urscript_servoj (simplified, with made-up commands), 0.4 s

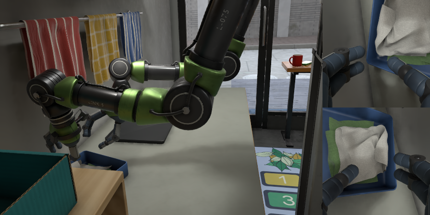R joints -26 16 81 27 -93 16, 570 110 134, 51 48 -71, 84 -11 53, 45, tips 0 -32 145, 12 31 147, -12 30 147. L joints 7 15 87 9 -110 -21, 611 221 137, 52 -31 -80, -81 10 -57, 29, tips 0 24 145, 12 -23 147, -12 -23 147. Torso joints 714. Base. Camera 55 799 515, 35 -88 -33, -93 -35 -6
right: servoj([-0.4592, 0.2762, 1.4217, 0.4792, -1.6212, 0.2825])
right: rq_move(164)
right: set_thumb([0.000, -0.032, 0.145])
right: set_index([0.012, 0.031, 0.147])
right: set_middle([-0.012, 0.030, 0.147])
left: servoj([0.1309, 0.2544, 1.5244, 0.1643, -1.9199, -0.3595])
left: rq_move(196)
left: set_thumb([0.000, 0.024, 0.145])
left: set_index([0.012, -0.023, 0.147])
left: set_middle([-0.012, -0.023, 0.147])
set_torso([0.714])
set_base([0.000, 0.000, 0.0000])

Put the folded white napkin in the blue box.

right: servoj([-0.4466, 0.2020, 1.5566, 0.4503, -1.6847, 0.3190])
right: rq_move(147)
right: set_thumb([0.000, -0.036, 0.145])
right: set_index([0.012, 0.035, 0.147])
right: set_middle([-0.012, 0.034, 0.147])
left: servoj([0.0463, 0.2378, 1.5544, -0.0306, -1.8934, -0.4191])
left: rq_move(195)
left: set_thumb([0.000, 0.024, 0.146])
left: set_index([0.012, -0.022, 0.147])
left: set_middle([-0.012, -0.023, 0.146])
